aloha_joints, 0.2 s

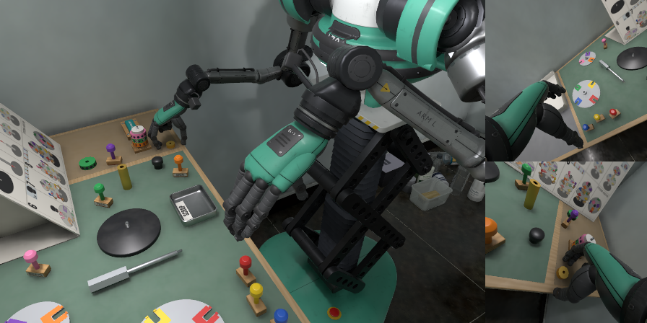R joints -8 19 4 115 6 -68 23, 430 -318 14, 1 0 -100, 95 -30 1, 58, tips 15 8 124, 24 82 125, 6 79 125, -10 41 61, -22 40 55. L joints 23 56 -5 128 50 -92 33, 447 288 268, 0 0 -100, -100 0 0, 96, tips 15 12 123, 21 -106 124, 4 -106 125, -12 -107 122, -28 -104 102. Torso joints 316. Base. Camera 648 613 640, -35 -71 -60, -89 46 -2
[0.407, 0.983, -0.082, 2.228, 0.880, -1.614, 0.577, 1.00, 0.015, 0.012, 0.123, 0.021, -0.106, 0.124, 0.004, -0.106, 0.125, -0.012, -0.107, 0.122, -0.028, -0.104, 0.102, -0.147, 0.326, 0.069, 2.003, 0.099, -1.192, 0.403, 0.60, 0.015, 0.008, 0.124, 0.024, 0.082, 0.125, 0.006, 0.079, 0.125, -0.010, 0.041, 0.061, -0.022, 0.040, 0.055, 0.316, 0.000, 0.000, 0.000]

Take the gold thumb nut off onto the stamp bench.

[0.407, 0.983, -0.083, 2.228, 0.880, -1.614, 0.577, 1.00, 0.015, 0.012, 0.123, 0.021, -0.106, 0.124, 0.004, -0.106, 0.125, -0.012, -0.107, 0.122, -0.028, -0.104, 0.102, -0.147, 0.326, 0.069, 2.002, 0.099, -1.191, 0.403, 0.61, 0.015, 0.011, 0.124, 0.024, 0.083, 0.126, 0.007, 0.084, 0.125, -0.010, 0.041, 0.063, -0.021, 0.039, 0.056, 0.316, 0.000, 0.000, 0.000]
